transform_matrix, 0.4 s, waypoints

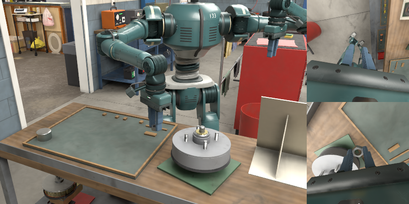R 560 -283 1007, 1 1 -100, -90 -44 -1, 26. L 300 271 1169, 0 0 -100, 54 -84 0, 22. Base. Camera 1386 -431 1444, -91 16 -39, 17 99 0
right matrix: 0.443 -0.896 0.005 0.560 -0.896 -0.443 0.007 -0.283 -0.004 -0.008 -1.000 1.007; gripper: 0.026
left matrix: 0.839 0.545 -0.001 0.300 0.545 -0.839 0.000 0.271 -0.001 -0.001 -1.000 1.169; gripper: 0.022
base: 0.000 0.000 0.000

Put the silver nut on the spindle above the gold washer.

right matrix: 0.833 -0.553 -0.001 0.588 -0.553 -0.833 0.007 -0.213 -0.005 -0.006 -1.000 1.028; gripper: 0.000
